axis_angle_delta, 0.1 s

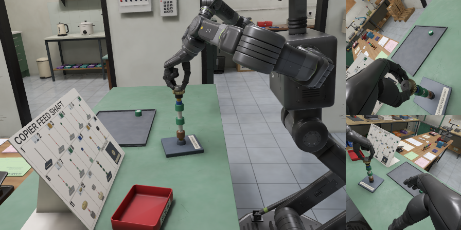R 375 -193 338, -16 39 -91, 92 39 0, 96, tips 15 -12 123, 21 106 124, 4 106 125, -13 107 122, -28 104 102. L 450 129 244, 0 0 -100, -92 38 0, 20, tips 15 -30 124, 24 -65 125, 7 -65 125, -10 -42 57, -21 -41 52. Base. Camera 364 1199 540, 10 -93 -35, -99 -8 -6

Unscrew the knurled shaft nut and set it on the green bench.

right position: 0.0 0.0 0.0
left position: 0.0 -0.1 0.0; rotation: 0.00 0.00 1.00 28.1; gripper: 0.6; thumb: 0.2 -1.1 -0.3; index: -0.1 0.6 -0.2; middle: -0.1 0.6 -0.3; ring: -0.1 -0.1 -0.1; little: 0.0 0.0 0.0
base: 0.0 0.0 0.0
